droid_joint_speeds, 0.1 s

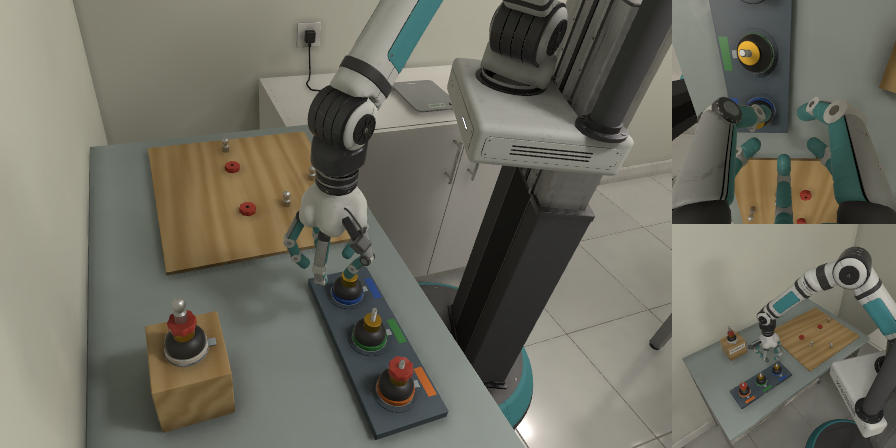R joints -51 36 101 1 43 80, 403 425 121, -1 1 -100, 86 -50 -1, 59, tips 0 -37 146, 36 -12 147, 23 30 147, -22 31 146, -36 -12 147. Torso joints 777. Base. Camera 410 992 668, -2 -77 -64, -100 -5 8

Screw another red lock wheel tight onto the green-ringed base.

[0.31, -0.05, 0.15, -0.06, -0.14, -0.97, 0.62, 0.000, 0.000, 0.000, 0.000, 0.000, 0.000, 0.000, 0.000, 0.000, 0.000, 0.000, 0.000, 0.000, 0.000, 0.000, 0.000, 0.000, 0.000, 0.00]
